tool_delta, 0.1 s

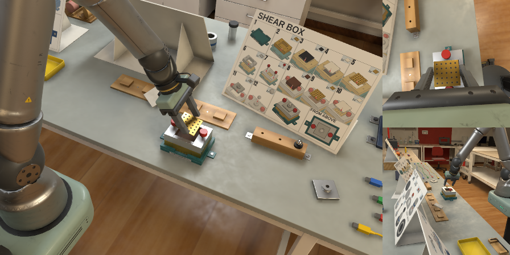R 29 695 683, 44 89 -12, -43 10 -90, 59. Base. Camera 802, 3 73 69, 100 -5 0

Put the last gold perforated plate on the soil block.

R495501511501499499490 B500500500
